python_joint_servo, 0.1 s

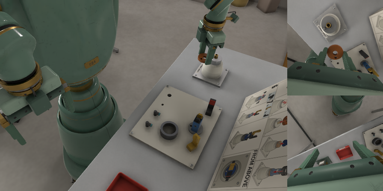R joints 111 64 -102 135 128 -105 103, 348 -250 225, 0 0 -100, 0 100 0, 110. L joints 65 66 -68 118 110 -108 -39, 406 319 125, 0 0 -100, 84 -54 0, 49. Torso joints 336. Base. Camera 703 -303 635, -47 48 -74, 71 70 0
right.servo_j([1.938, 1.122, -1.772, 2.356, 2.236, -1.827, 1.795])
right.gripper.move(0.110)
left.servo_j([1.141, 1.160, -1.193, 2.056, 1.927, -1.890, -0.683])
left.gripper.move(0.049)
torso.move(0.336)
base.move(0.000, 0.000, 0.000)

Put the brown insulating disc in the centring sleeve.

left.servo_j([1.106, 1.233, -1.143, 2.062, 1.945, -1.880, -1.076])
left.gripper.move(0.039)
